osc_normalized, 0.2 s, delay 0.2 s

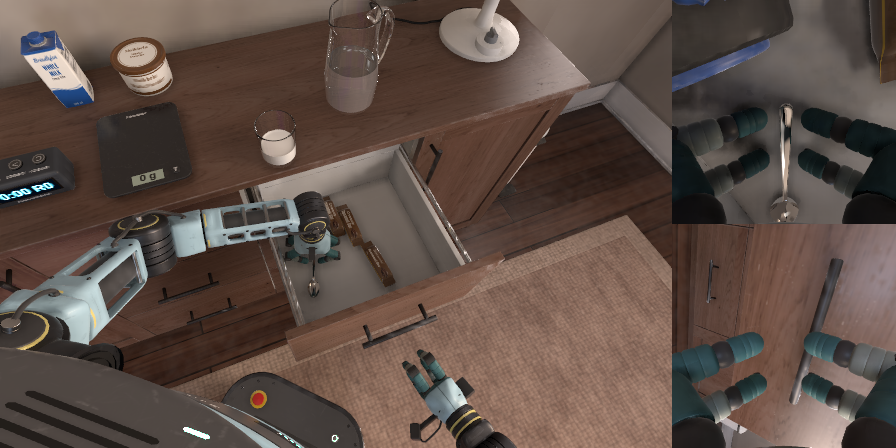R 338 -190 661, 53 76 -37, 6 40 91, 26, tips 19 -21 109, 19 21 109, -19 21 109, -19 -21 109. L 486 103 582, 0 0 -100, 43 -90 0, 22, tips 19 19 109, 19 -19 109, -19 -19 109, -19 19 109. Camera 156 -80 1459, 44 17 -88, 41 -91 3

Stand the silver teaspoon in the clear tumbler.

[0.000, 0.000, 0.000, 0.000, 0.000, 0.000, 0.54, 0.000, 0.000, 0.000, 0.000, 0.000, 0.000, 0.000, 0.000, 0.000, 0.000, 0.000, 0.000, 0.000, 0.000, 0.000, 0.000, 0.000, 0.000, 0.92, 0.000, -0.027, -0.001, 0.000, 0.024, -0.002, 0.000, 0.024, -0.001, 0.000, -0.024, -0.001]
